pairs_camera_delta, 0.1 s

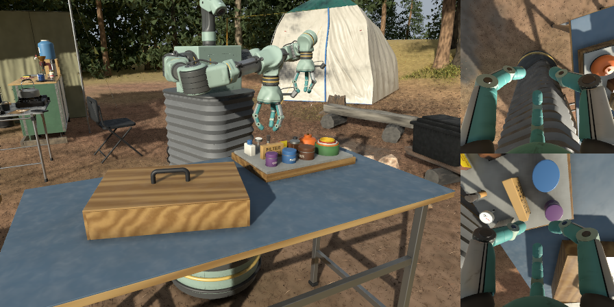R 145 -102 1200, 1 94 34, -36 32 -88, 40, tips 0 -28 146, 24 14 146, -24 14 147. L 374 -322 1635, 1 95 31, 61 24 -76, 42, tips 0 29 147, 25 -14 147, -26 -15 147. Base. Camera 462, -2 -95 -32

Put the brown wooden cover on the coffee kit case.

R: position x=-50 y=+16 z=-44 rotation rx=-0.2 ry=-4.3 rz=-1.1 grip=+1 thumb thumb_x=+0 thumb_y=+0 thumb_z=+0 index index_x=+0 index_y=+0 index_z=+0 middle middle_x=+0 middle_y=+0 middle_z=+0 | L: position x=+0 y=+0 z=+0 rotation rx=+0.1 ry=+0.0 rz=-0.1 grip=+1 thumb thumb_x=+0 thumb_y=+0 thumb_z=+0 index index_x=+0 index_y=+0 index_z=+0 middle middle_x=+0 middle_y=+0 middle_z=+0 | base forward=+0 left=+0 turn_left=+0.0
